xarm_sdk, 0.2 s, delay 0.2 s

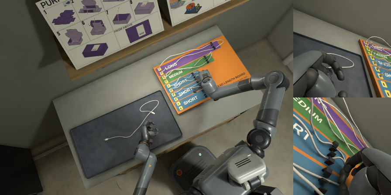R 529 -374 26, -11 -22 -97, 89 -47 0, 0, tips 18 38 108, 24 50 109, 6 45 63, -14 43 56. L 485 78 84, -12 -84 -53, -98 2 19, 10, tips 17 -28 107, 26 -64 109, 6 -44 75, -13 -40 67. Base. Camera 286 218 1508, 25 -14 -96, -63 -77 -5
right.set_servo_cartesian([528.7, -374.1, 26.0, 180.0, 14.2, 62.3])
right.set_gripper_position(0)
right.move_thumb(17.7, 38.2, 108.3)
right.move_index(24.2, 50.4, 109.3)
right.move_middle(5.6, 45.2, 63.2)
right.move_ring(-13.6, 42.7, 56.1)
left.set_servo_cartesian([485.0, 78.3, 83.6, 160.1, -55.9, -74.5])
left.set_gripper_position(84)
left.move_thumb(17.3, -28.2, 107.4)
left.move_index(25.6, -64.5, 108.6)
left.move_middle(5.6, -44.0, 74.9)
left.move_ring(-13.1, -40.3, 66.6)
base.move(0.0, 0.0, 0.0)

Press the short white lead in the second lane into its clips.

right.set_servo_cartesian([532.6, -373.4, 25.1, 180.0, 14.3, 62.4])
right.move_thumb(18.5, 46.4, 103.9)
right.move_index(24.2, 42.6, 104.0)
right.move_middle(5.6, 45.2, 63.1)
right.move_ring(-13.4, 42.6, 56.1)
left.set_servo_cartesian([485.4, 78.3, 83.5, 160.1, -55.9, -74.5])
left.set_gripper_position(89)
left.move_thumb(17.2, -28.1, 107.4)
left.move_index(25.9, -64.8, 108.6)
left.move_middle(5.6, -44.1, 74.3)
left.move_ring(-13.3, -40.3, 66.3)
